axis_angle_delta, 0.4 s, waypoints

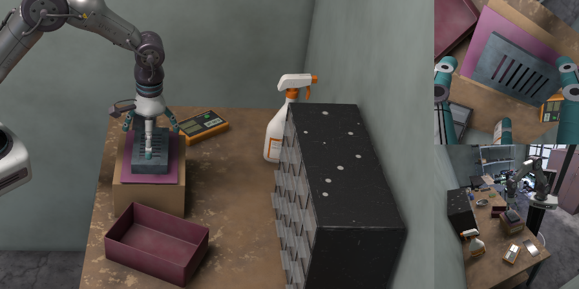R 363 -231 195, 0 0 -100, 71 70 0, 119, tips 0 -69 123, 60 35 123, -59 34 123. Camera -407 -1090 1056, 61 51 -61, 68 -73 6

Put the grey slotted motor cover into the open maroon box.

position: 0.1 0.0 -4.0; rotation: -0.32 0.88 -0.34 0.1; gripper: 10.4; thumb: 0.0 1.1 0.3; index: -1.4 -0.8 0.4; middle: 1.3 -0.7 0.4
